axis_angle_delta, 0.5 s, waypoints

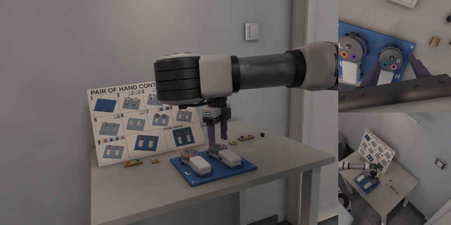R 633 118 64, 0 1 -100, 50 -87 -1, 68. Base. Camera -54 492 361, 93 -28 -23, -31 -95 -9

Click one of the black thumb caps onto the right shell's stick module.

position: 10.1 -8.2 0.2; rotation: -0.05 -0.03 -1.00 6.8; gripper: 3.1
base: 0.0 0.0 0.0
